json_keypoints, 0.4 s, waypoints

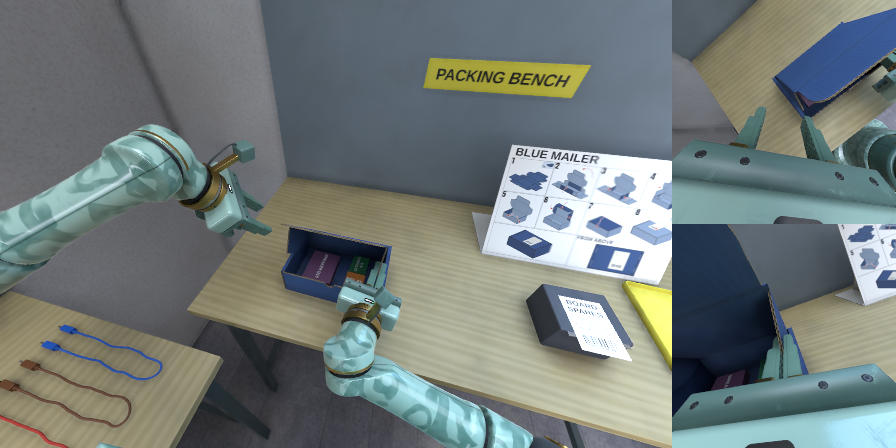R 476 -27 969, 97 -20 -11, -21 -97 -8, 2. L 474 222 1084, 50 -27 -82, -79 -54 -30, 50. Base. Head 9 43. Camera 138 14 1406, 72 12 -68, 16 -99 0
{"right": {"points": [358.7, -3.1, 981.9, 477.8, -16.8, 970.0, 473.2, -38.1, 968.3]}, "left": {"points": [413.8, 255.0, 1182.8, 446.7, 203.2, 1073.9, 501.5, 241.0, 1094.9]}, "base": [0.0, 0.0, 0.000], "head": [0.164, 0.748]}

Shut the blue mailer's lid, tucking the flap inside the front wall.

{"right": {"points": [360.6, -3.1, 981.6, 479.2, -18.1, 966.9, 474.7, -38.0, 965.4]}, "left": {"points": [443.2, 224.2, 1225.5, 446.2, 184.5, 1103.7, 527.7, 211.2, 1130.1]}, "base": [0.0, -0.1, 0.000]}
